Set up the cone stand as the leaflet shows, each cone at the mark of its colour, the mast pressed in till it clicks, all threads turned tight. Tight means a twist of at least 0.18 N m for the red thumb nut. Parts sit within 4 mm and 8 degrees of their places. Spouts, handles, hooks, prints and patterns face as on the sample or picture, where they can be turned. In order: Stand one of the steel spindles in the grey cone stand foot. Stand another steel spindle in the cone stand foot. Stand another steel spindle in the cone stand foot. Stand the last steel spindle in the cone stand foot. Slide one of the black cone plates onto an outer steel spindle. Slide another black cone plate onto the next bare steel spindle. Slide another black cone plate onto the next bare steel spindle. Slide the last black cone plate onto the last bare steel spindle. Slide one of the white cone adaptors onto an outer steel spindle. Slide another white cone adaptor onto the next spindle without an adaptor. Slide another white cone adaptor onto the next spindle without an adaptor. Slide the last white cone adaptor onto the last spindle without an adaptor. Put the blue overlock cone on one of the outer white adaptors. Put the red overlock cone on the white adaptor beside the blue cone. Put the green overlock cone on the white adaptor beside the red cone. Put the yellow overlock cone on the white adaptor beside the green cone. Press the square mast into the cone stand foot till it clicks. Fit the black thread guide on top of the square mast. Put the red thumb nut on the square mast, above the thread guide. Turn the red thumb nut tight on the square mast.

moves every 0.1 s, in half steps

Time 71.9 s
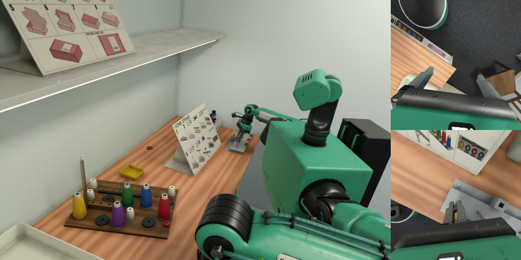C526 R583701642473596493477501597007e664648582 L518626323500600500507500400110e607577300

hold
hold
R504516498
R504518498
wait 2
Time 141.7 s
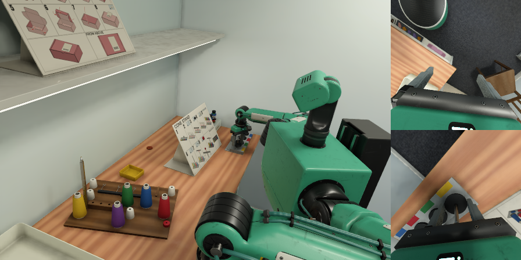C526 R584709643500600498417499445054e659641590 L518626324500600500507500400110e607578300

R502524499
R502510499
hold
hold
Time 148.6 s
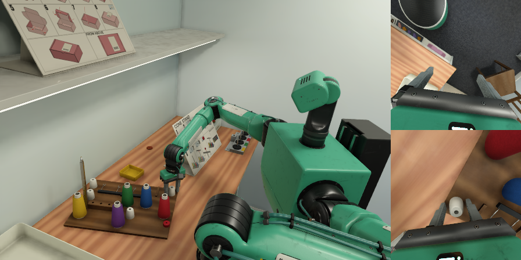C526 R489714521500600500417500444049e537629595 L517626324500600500507500400110e607579300

R503498501500500500460
R501498502500500500460
R501498502500500500490
R503498501500500500490
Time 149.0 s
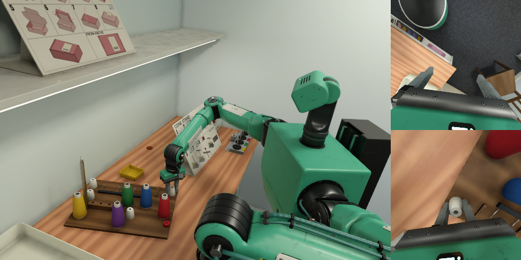C526 R489714521500600500417500444033e537629595 L517626324500600500507500400110e607579300

R503498501500500500490
hold
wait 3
R502482499
R503464503
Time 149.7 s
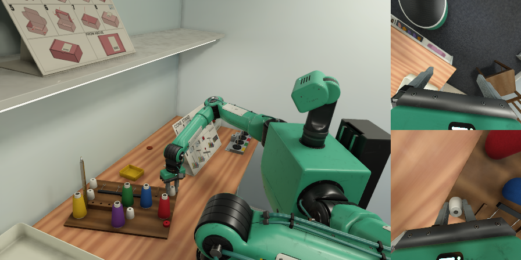C526 R489713521500600500417500444033e538629595 L517626324500600500507500400110e607579300

R516442519
R535430540
R553434561500506500500
R565448575500514500500
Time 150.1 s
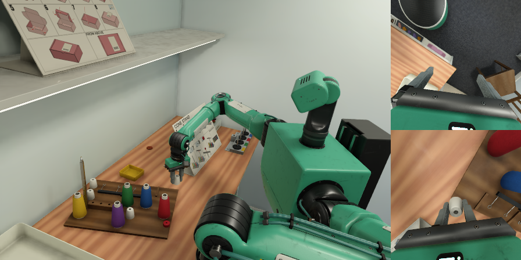C526 R496700528500600500416500445033e549625602 L517626324500600500507500400110e607579300

R571460584500522500500
R574468587502526499500
R576476586502526499500
R576480586500526500500
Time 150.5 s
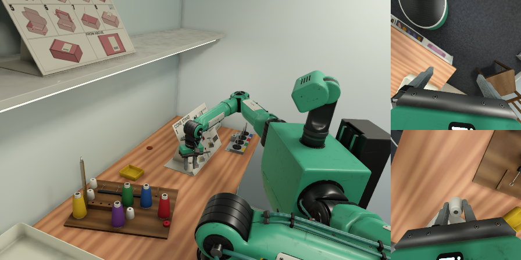C526 R511693546500600500408500461033e575624612 L518626324500600500507500400110e607579300

R576482586499528498500
R575484588501528497500
R575486588502528499500e636510495
R574484587500526500500e637514486
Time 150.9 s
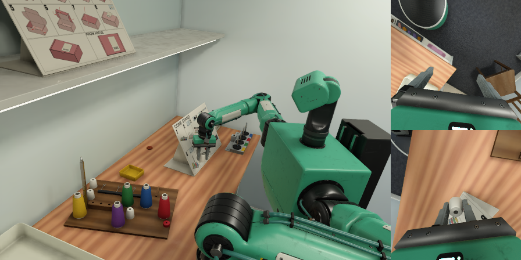C526 R527690565500600500402500480033e606626614 L518626324500600500507500400110e607579300

R576484586500526500500e630516475
R577484588502528499500e625512469
R575484588502528499500e614512462
R573484589502526499500
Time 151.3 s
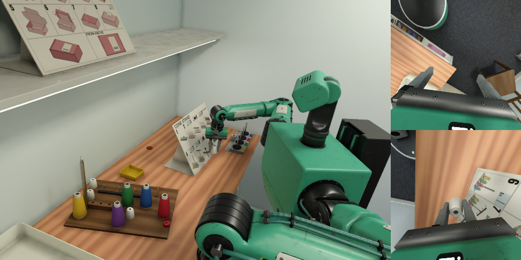C526 R543686583500600500400500500033e633629607 L518626324500600500507500400110e607578300

R571486590502526499500
R569484591500528500500e578502458
R568484593500528500500e570506459
R569484595502526499500e554506463
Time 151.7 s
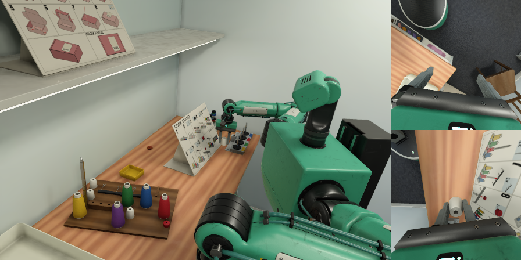C526 R557683603500600499402500520033e650630598 L517626324500600500507500400110e607578300

R566484594502526499500e546498469
R564484595502528499500e534500473
R561484598500528500500e523496482
R559484599500526500500e518496486
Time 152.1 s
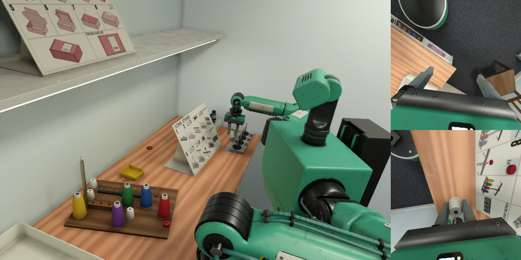C526 R571680623500600499408500539033e658629592 L518626324500600500507500400110e607578300

R558486600502526499500e507496495
R556482600502526499500e502492499
R555484603502528499500e495494504
R552482602502528499500e486490512
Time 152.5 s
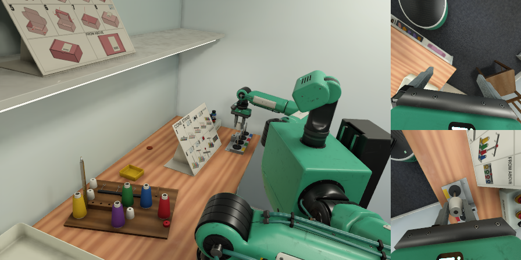C526 R583677644500600499417500556033e659628591 L518626324500600500507500400110e607578300

R548486603502526499500e479492517
R546486604502526499500e470496523
R547486604502528499500e462492528
R547490606502528499500e456490531
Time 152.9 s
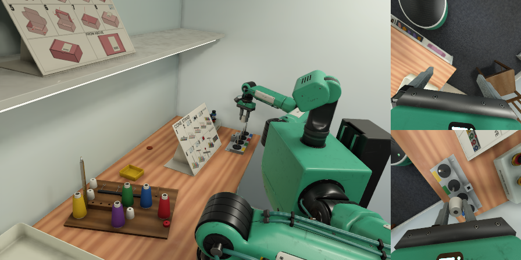C526 R593674666500600499430501572033e653627596 L518626324500600500507500400110e607578300

R547496604502526499500e449490534
R542504599502524499500e443492534
R538512588502516499500e441498530
R532524573502508499500e441502530
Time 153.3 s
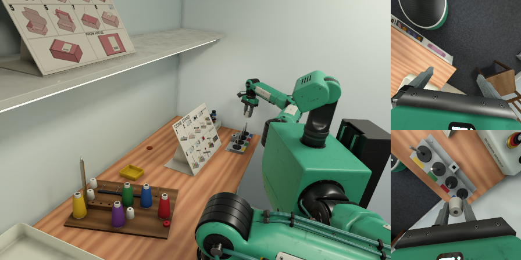C526 R603675687499600499443501582033e641625603 L518626324500600500507500400110e607578300

R523540556e450512520
R513552538e460522514
R506548519
R502534506
